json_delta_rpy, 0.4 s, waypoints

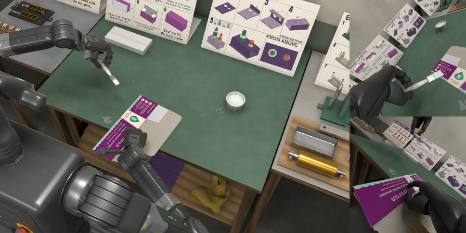R 373 -50 791, 18 20 -96, 91 35 24, 0, tips 32 78 95, 30 113 120, 5 40 64, -10 38 59, -22 37 54. L 540 140 975, 1 0 -100, -90 43 -1, 8, tips 15 -35 124, 23 -58 125, 7 -58 124, -10 -42 56, -22 -42 51. Base. Camera -232 -493 1976, 54 24 -81, 42 -91 1

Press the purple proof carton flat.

{"right": {"position": {"x": 61.5, "y": -1.3, "z": -4.1}, "rotation": {"roll": -0.5, "pitch": 0.8, "yaw": -0.2}, "thumb": {"thumb_x": 0.4, "thumb_y": 0.1, "thumb_z": 0.7}, "index": {"index_x": -1.1, "index_y": -5.3, "index_z": 2.1}, "middle": {"middle_x": 0.0, "middle_y": 0.0, "middle_z": -0.1}, "ring": {"ring_x": 0.1, "ring_y": 0.4, "ring_z": 0.4}, "little": {"little_x": 0.1, "little_y": 0.0, "little_z": -0.1}}, "left": {"position": {"x": 1.4, "y": 0.3, "z": -0.7}, "rotation": {"roll": 0.0, "pitch": 0.1, "yaw": 0.0}, "grip": 0.00, "thumb": {"thumb_x": 0.2, "thumb_y": -11.1, "thumb_z": -3.1}, "index": {"index_x": -0.3, "index_y": 4.1, "index_z": -1.4}, "middle": {"middle_x": -0.4, "middle_y": 5.5, "middle_z": -2.6}, "ring": {"ring_x": -0.5, "ring_y": 0.5, "ring_z": 0.6}, "little": {"little_x": 0.7, "little_y": 0.8, "little_z": 0.7}}, "base": {"forward": 0.1, "left": 0.0, "turn_left": 0.0}}
